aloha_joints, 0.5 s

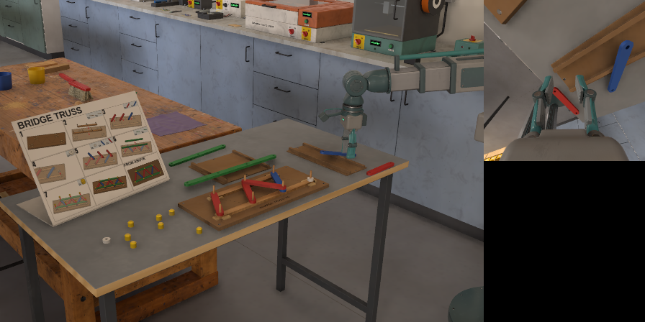R joints -49 84 70 72 0 -84 -9, 445 454 74, 1 1 -100, 85 -53 0, 40. Torso joints 671. Base. Camera -700 1912 790, 70 -61 -38, -65 -76 1
[-0.854, 1.473, 0.070, 0.072, 0.002, -1.462, -0.164, 0.42, 0.671, 0.000, 0.000, 0.000]

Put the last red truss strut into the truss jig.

[-0.812, 1.393, 0.019, 0.020, -0.002, -1.392, -0.749, 0.42, 0.671, 0.000, 0.000, 0.000]
